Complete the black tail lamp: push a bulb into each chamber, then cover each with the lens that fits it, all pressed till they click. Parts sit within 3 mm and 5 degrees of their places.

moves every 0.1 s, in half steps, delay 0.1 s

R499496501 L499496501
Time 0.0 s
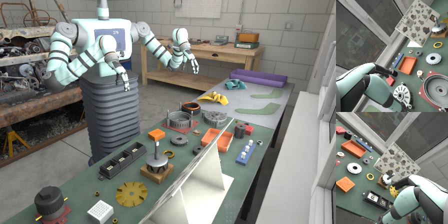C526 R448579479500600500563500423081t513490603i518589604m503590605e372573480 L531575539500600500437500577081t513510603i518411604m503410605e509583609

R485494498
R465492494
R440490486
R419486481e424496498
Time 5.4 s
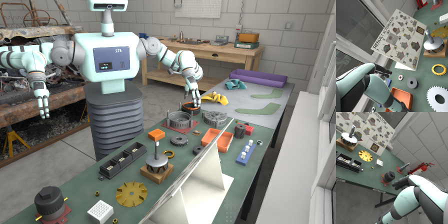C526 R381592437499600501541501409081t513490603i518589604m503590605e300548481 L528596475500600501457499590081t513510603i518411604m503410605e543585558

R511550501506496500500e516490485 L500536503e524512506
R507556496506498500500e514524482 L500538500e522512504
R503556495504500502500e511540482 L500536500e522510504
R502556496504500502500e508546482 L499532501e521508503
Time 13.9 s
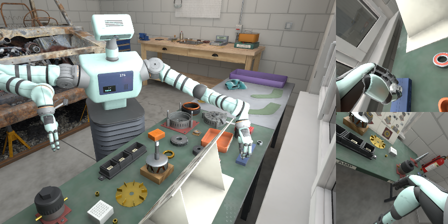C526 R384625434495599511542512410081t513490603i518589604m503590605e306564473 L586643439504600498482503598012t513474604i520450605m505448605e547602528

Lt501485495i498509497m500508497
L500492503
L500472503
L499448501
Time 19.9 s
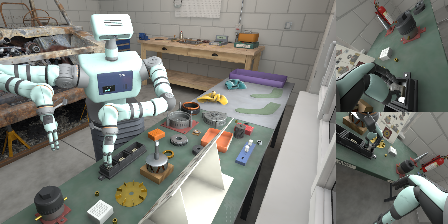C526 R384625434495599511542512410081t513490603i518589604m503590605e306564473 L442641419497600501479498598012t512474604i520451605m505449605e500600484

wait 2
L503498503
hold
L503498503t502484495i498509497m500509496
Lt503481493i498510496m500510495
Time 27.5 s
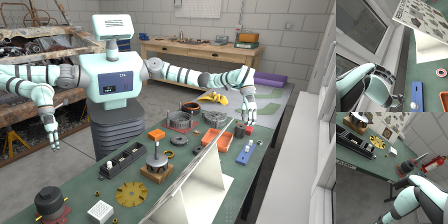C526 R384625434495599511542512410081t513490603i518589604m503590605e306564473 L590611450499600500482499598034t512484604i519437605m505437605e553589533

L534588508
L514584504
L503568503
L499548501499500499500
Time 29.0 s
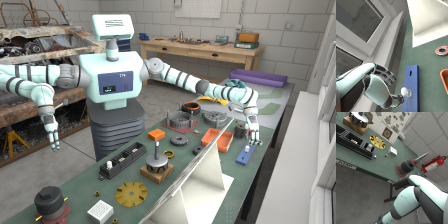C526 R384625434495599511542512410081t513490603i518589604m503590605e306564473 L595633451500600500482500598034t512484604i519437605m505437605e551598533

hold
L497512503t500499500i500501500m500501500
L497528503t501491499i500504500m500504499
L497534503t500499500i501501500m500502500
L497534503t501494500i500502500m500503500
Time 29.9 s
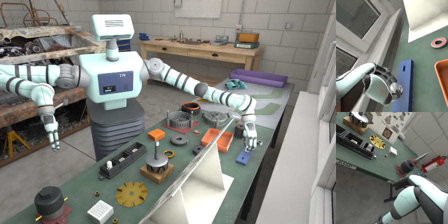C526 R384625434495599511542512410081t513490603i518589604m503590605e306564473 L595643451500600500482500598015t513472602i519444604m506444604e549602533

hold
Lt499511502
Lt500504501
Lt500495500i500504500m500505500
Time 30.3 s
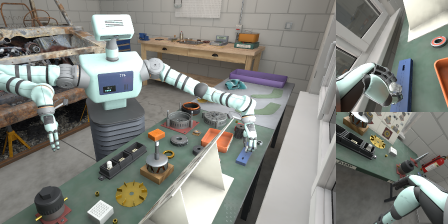C526 R384625434495599511542512410081t513490603i518589604m503590605e306564473 L595643451500600500482500598027t512480604i520441605m506441605e549602533

hold
Lt500494500i500504500m500506500
Lt500496500i500504500m500506500
Lt500496500i500504500m500505500
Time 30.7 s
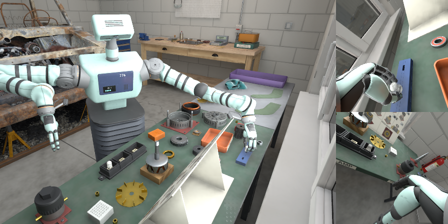C526 R384625434495599511542512410081t513490603i518589604m503590605e306564473 L595643452500600500482500598019t513476604i520445605m506445605e549602533

Lt500498500i500504500
Lt500501500m500500499
Lt501491498i499503499m499505498
Lt502481494i498506498m499509496
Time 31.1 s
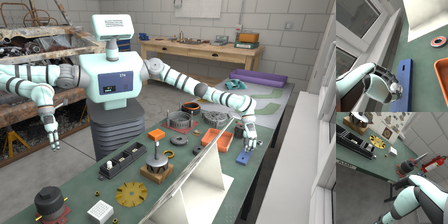C526 R384625434495599511542512410081t513490603i518589604m503590605e306564473 L595643451500600500482500598015t512476605i520448605m506448606e549602533

Lt502480493i498507497m499510496
Lt502483494m500508497
Li499508497m500509496
Lt501484494m500510496
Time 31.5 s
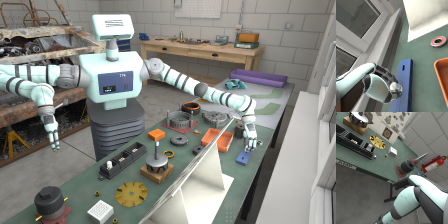C526 R384625434495599511542512410081t513490603i518589604m503590605e306564473 L595643452500600500482500598012t513473604i520447605m505449606e549602533

hold
hold
L497472503
L496448501
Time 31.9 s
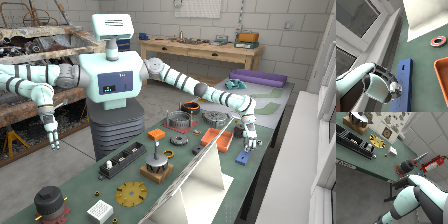C526 R384625434495599511542512410081t513490603i518589604m503590605e306564473 L595643452500600500482500598012t513473604i520448605m505449606e549602533

L484426500500502497500
L469414498
L442424495t501483494i499509498
L418446492t501480493i498510497m500511495
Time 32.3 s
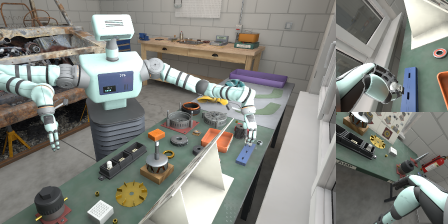C526 R384625434495599511542512410081t513490603i518589604m503590605e306564473 L592629451501600500483500599012t513473604i520448605m505449606e551598536

L403466490499500501500t501478491i498511496m499512494
L399480488t501477491i498511496m499513494
L396490488
L394496489
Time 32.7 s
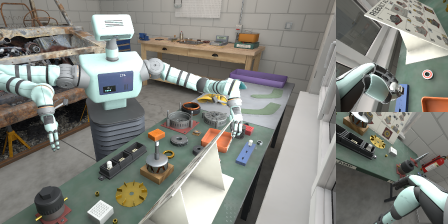C526 R384625434495599511542512410081t513490603i518589604m503590605e306564473 L572621448501600499482501598011t512473604i520448605m504449605e553597541

L394496489
L396498488
L396498488499500501500e489516472
L396498488e487518467
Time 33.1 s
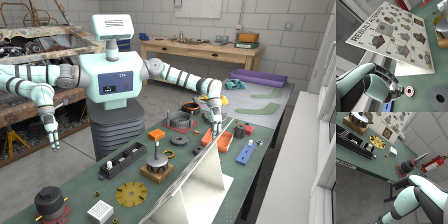C526 R384625434495599511542512410081t513490603i518589604m503590605e306564473 L549621446502600499482501598011t512473604i520448605m504449606e552598539

L397496489e484512461
L397498489
L396496488
L397498489500500500500
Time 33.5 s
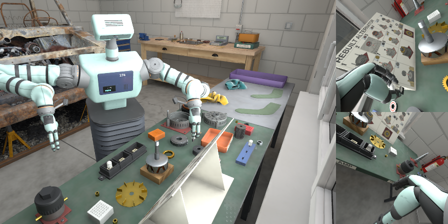C526 R384625434495599511543512410081t513490603i518589604m503590605e306564473 L527621443501600499482502598011t512473604i520448605m504449606e549601532

L397498489
L397496489
L397496489499502501500
L397496489e453510435
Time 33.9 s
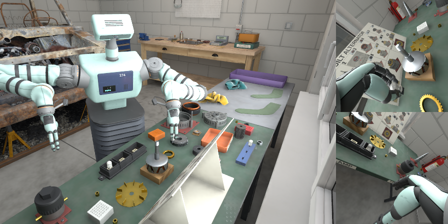C526 R384625434495599511542512410081t513490603i518589604m503590605e306564473 L504621440502600499482502598011t512473604i520448605m504449606e543601519

L397496489
L397498489
L397500489499500499500
L400504489
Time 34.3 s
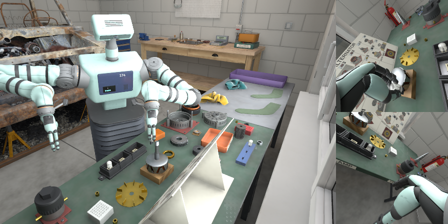C526 R384625434495599511542512410081t513490603i518589604m503590605e306564473 L481621437502600498483502598011t512473604i520448605m504449606e532602504

L401512491
L406524493499500501500
L422540494
L442552495
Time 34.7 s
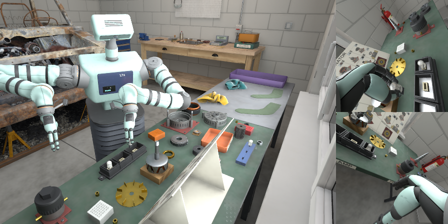C526 R384625434495599511542512410081t513490603i518589604m503590605e306564473 L459625434503600498482503598011t512473604i520448605m504449606e517602493

L467552499
L489540502
L500522503t502480493m500511495
Lt502484494i498508497m501509496
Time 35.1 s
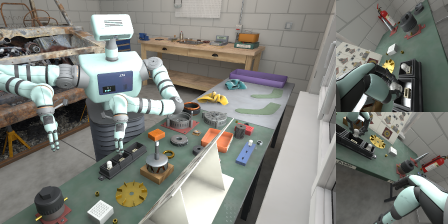C526 R384625434495599511543512410081t513490603i518589604m503590605e306564473 L451636433503600498482503598011t512473604i520448605m504449606e510609492

hold
hold
Lm499509496
hold
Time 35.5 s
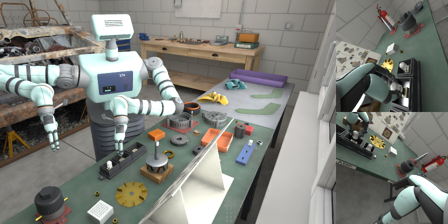C526 R384625434495599511542512410081t513490603i518589604m503590605e306564473 L451637433502600497482503598012t512473604i520448605m506449606e510609492

L503496503
hold
L503498503
hold
hold
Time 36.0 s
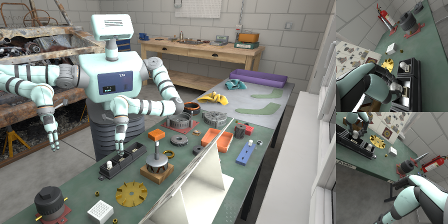C526 R384625434495599511543512410081t513490603i518589604m503590605e306564473 L451637433502600497482503598012t512473604i520448605m505449606e511609492

L501498501499502501500
L503500500498504504500
L501502501
L500504503
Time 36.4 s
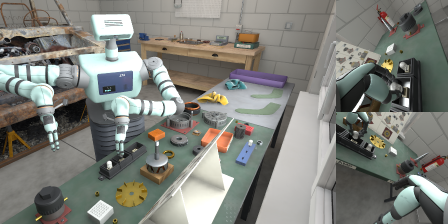C526 R384625434495599511543512410081t513490603i518589604m503590605e306564473 L451637433501600497484503599012t512473604i520448605m505449606e512609493

L500508503
L501510501
L500510503
L500508503
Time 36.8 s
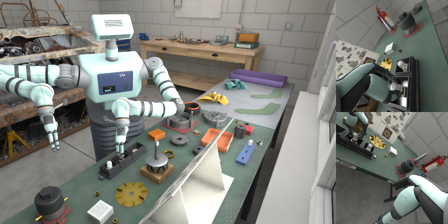C526 R384625434495599511542512410081t513490603i518589604m503590605e306564473 L451640433500600497484503599012t512473604i520448605m505449606e512610494

L501504501
hold
hold
hold
L501504504t502477491i498511496m500512494
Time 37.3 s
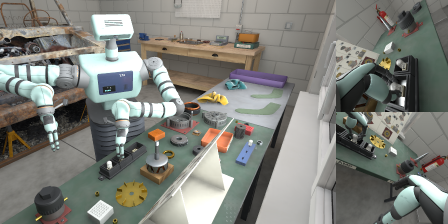C526 R384625434495599511543512410081t513490603i518589604m503590605e306564473 L451641433501600497484503599012t512473604i520448605m505449606e512611494

L501510504t503475490i498512496m499513494
L500514503t503473488i498513495m499514493
L500520503t504470486i498515494m499516492
L503524503t505468484i498517493m500518491
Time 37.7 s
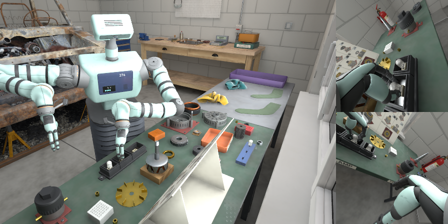C526 R383625435495599511543512410081t513490603i518589604m503590605e306564473 L451642433500600496484504599011t512472604i519448605m504449605e511611495

L501530501t506466482m499519490
L501528501
hold
hold
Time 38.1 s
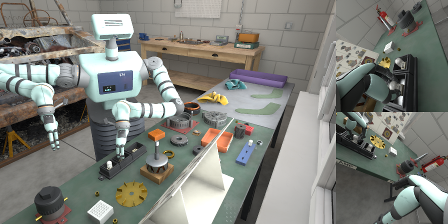C526 R384625435495599511543512410081t513490603i518589604m503590605e306563473 L451643433501600495484505599010t513472604i522449605m506449605e512612495

hold
L499516501
L499506501
L499496501
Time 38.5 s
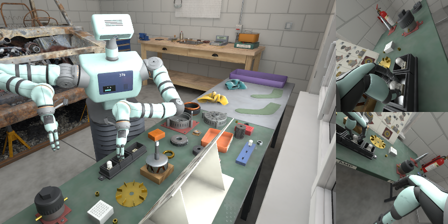C526 R384625435495599511542512410081t513490603i518589604m503590605e306563472 L452643433501600496484504599010t513472604i522449605m507449605e512612495

L497490503
L497490503
L497490503
hold
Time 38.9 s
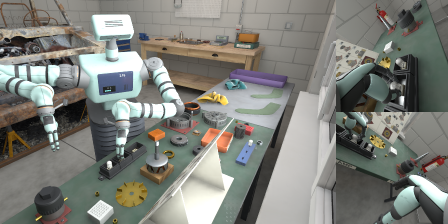C526 R384625434495599511542512410081t513490603i518589604m503590605e306564473 L451642433501600497484503599011t513472604i522449605m507449606e511612494

hold
Lt503473488i496512496m497515493
Lt501490497i498504499m499505498
Lt500501500i500499500m500499500
Lt501501500m501498500
Lt501502500i501499500m501498500
Lt501502500i500498500m501498500
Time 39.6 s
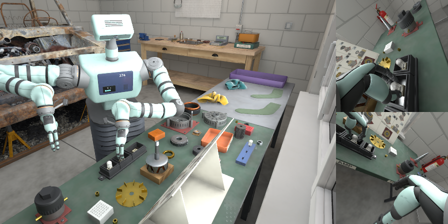C526 R384625434495599511543512410081t513490603i518589604m503590605e306564473 L451641433501600497484503599015t513475604i522448605m507446607e511611494

Lt500505500i500495500m500495499
Lt500503500i499496500m499496499
Li498498500m498498499
hold
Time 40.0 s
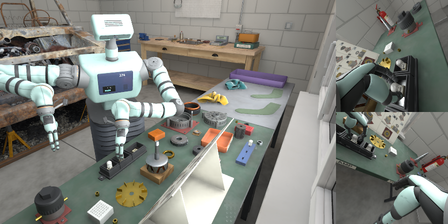C526 R384625434495599511542512410081t513490603i518589604m503590605e306564473 L451641433501600497484503599023t513478604i522443605m507442606e511611494

Lm499501500
hold
Lm500501500
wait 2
L503472503t500506500i500494500m500495500
L508446503m500494500
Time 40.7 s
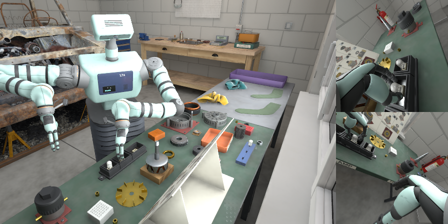C526 R384625434495599511543512410081t513490603i518589604m503590605e306564473 L451641433500600497484503599023t513478604i520443605m506443605e512611494

L536438508t500505500
L568442517
L592456523
L603474523503500500500
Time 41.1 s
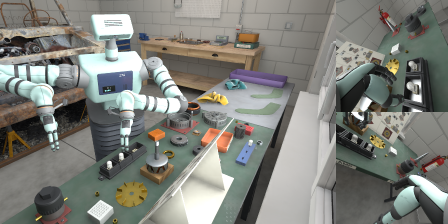C526 R383625434495599511543512410081t513490603i518589604m503590605e306564473 L459630434500600496484504599034t513484604i520438605m506437605e518607495

L608486522
L609494524501498499500
L608496525
L609496524
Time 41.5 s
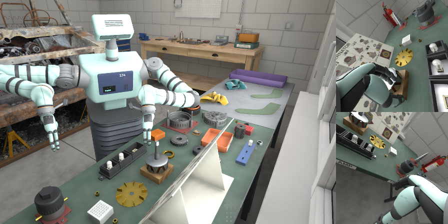C526 R384625434495599511543512410081t513490603i518589604m503590605e306564473 L482626439500600498484502599034t513484604i520438605m506437605e534605508

L609498524
L609498524
L608498522
L606498524
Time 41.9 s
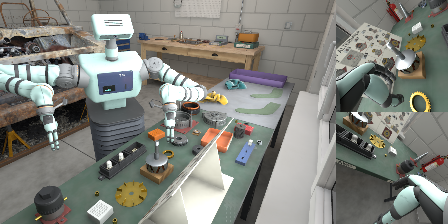C526 R384625434495599511543512410081t513490603i518589604m503590605e306564473 L506626444500600498484502599034t513484604i520438605m506437605e546602525

L606498524501498499500
L606496524e518488556
L606496524
L606498524
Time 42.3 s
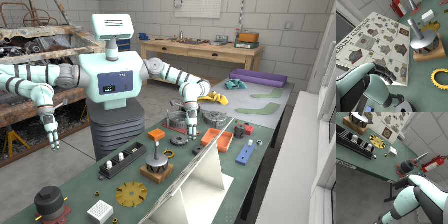C526 R384625434495599511543512410081t513490603i518589604m503590605e306564473 L530626449500600498483502599034t513484604i520438605m506437605e552599540

L608498522
L608498522
L606498524501500499500
L606496524
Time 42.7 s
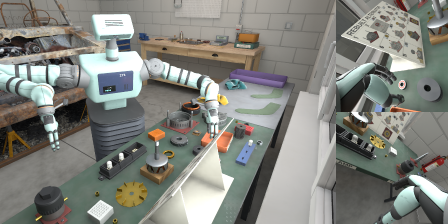C526 R384625434495599511543512410081t513490603i518589604m503590605e306564473 L556626454500600499483501599034t513484604i520438605m506437605e555594551

L606496524
L606498524500498500500
L606500524
L603502523501500499500
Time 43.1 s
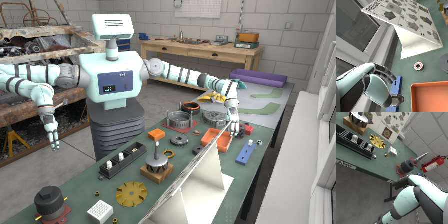C526 R384625434495599511543512410081t513490603i518589604m503590605e306564473 L580626459499600499482501598034t513484604i520438605m506437605e555593551

L596508522
L588514518
L560524514
L529528506
